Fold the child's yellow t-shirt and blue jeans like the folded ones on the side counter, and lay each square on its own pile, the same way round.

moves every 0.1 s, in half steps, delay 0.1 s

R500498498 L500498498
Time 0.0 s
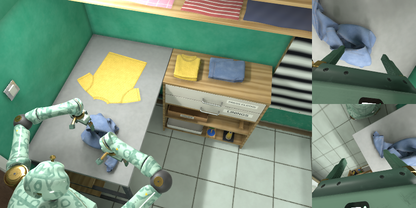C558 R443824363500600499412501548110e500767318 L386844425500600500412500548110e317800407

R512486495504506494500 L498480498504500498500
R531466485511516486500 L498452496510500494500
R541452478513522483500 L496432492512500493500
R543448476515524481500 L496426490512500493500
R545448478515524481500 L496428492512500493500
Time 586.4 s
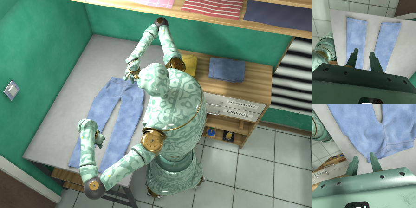C558 R463845506500600499408500539034e510773559 L414829384500600500406499534034e431778314

R530510579502476500500e602550513 L523502475500486500500
R518504549502484498500e558530503 L513500485500492500500
R507502518 L504500494
hold
R498500500502502500500 L500500500498500498500
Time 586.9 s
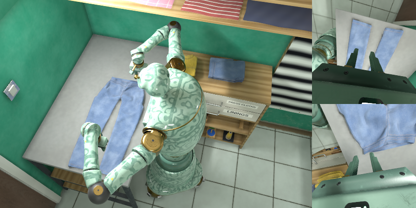C558 R468847517500600499404501527034e524780560 L417829380499600501404499528034e435779310

hold
R502498502 L502500500500500500500
hold
hold
R502514504 L511526484
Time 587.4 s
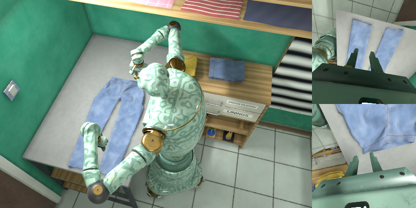C558 R468847517500600500404500528034e524780560 L417829380500600500404500528034e434779310

R504530510 L521556469
R506536510 L526568463
R505536512 L526566463
R503536512 L526566463
R503536512 L526568463500500500497
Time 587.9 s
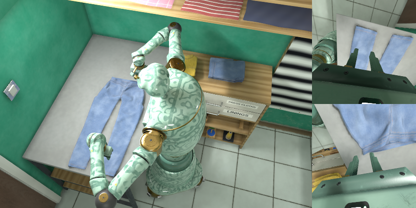C558 R469856520500600500404500528034e526783561 L423847371500600500404500528034e444786302

R505534512 L526568463
R505534512502500502497e508516498 L526566463
R505536512e506518498 L526566463
R506534510 L524560467
R502518506500498500500 L515536479
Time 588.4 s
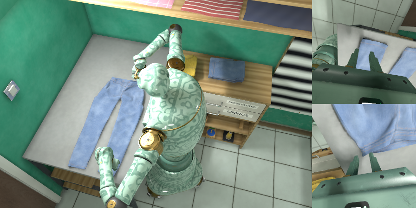C558 R470866523500600500404500528031e527786561 L430865361500600500404500528031e454790296

R500504502 L506512492
R500500500500500500500
hold
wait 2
R500514500 L498512502
R500528500 L496526502
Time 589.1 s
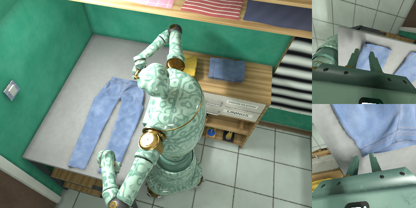C558 R470867523500600501404499527031e526787561 L431867360500600500404500528031e454791296

R500534502 L496532502502498500500
R500534500 L496532502
R500532500498500500500 L496530502
R498530500 L496528502
R500518500 L498518502500500500500
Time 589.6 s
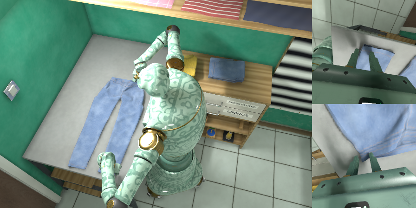C558 R470876523500600500404500527031e522788561 L429876361500600500404500527031e451794298

R500506500
hold
hold
hold
hold
hold
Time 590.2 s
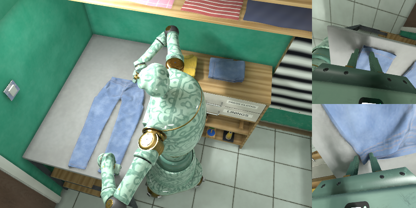C558 R470878523500600500404500527031e522789561 L429877361500600500404500527031e451794298

R502502502 L500502500
L500504500
R500502500 L502504500
R500502500 L502502500
L502502500
R502502500500500500497 L500504500500500500497
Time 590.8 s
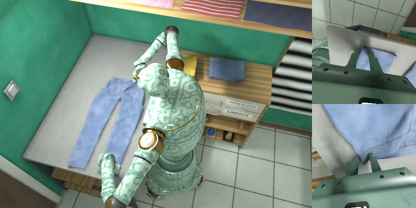C558 R470878523500600500404500527031e521789561 L429878361500600500404500527031e451794298

L500504500
R500502500
R500502500 L502504500
R500502500500502500495 L502504500500500498495
R502502502 L502502500
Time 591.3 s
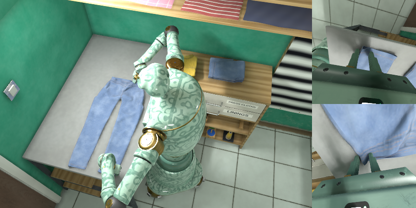C558 R470879523500600500404500527024e521789561 L429879361500600500404499527024e451794298

R502502502
R502502500
R502504500500500498496 L502504500500500500495
hold
hold
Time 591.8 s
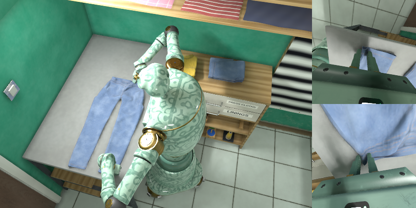C558 R470879523500600499404500527020e521789561 L429879361499600501404499527019e451794298

hold
R502502500500500500494 L504502498500500498495
hold
R502504500
hold
R502504500500500498495 L502504500498500498496
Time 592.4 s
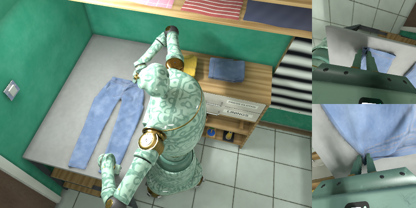C558 R470879523499600500404500527015e521789561 L429879361500600501404499527015e451794298

hold
R504502500
hold
R502504500
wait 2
R502504500500500500494 L502502498500500500494
R504504500500500500494 L502502498500500500494
